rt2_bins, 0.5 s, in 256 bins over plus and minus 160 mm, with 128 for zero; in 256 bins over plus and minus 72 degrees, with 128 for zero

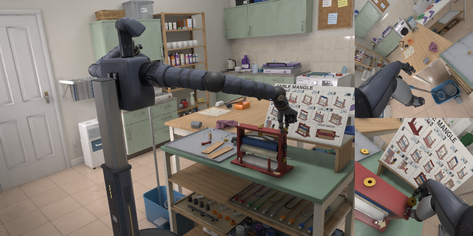R 472 -682 234, -1 0 -100, 100 3 -1, 21, tips 15 22 124, 15 72 126, 6 44 74, -10 40 66, -21 39 60. L 410 345 512, 0 1 -100, -100 0 0, 75, tips 15 -2 125, 24 -92 125, 6 -92 126, -10 -40 66, -21 -40 59. Base. Camera -815 -1355 701, 63 73 -26, 74 -67 -8

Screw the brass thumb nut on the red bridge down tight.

0 128 128 128 128 127 135 202 128 130 128 128 126 128 128 128 128 128 128 128 128 128 128 128 128 128 128 128 128 55 128 128 128 128 128 128 128 128 128 128 128 128 128 128 128 128 128 128
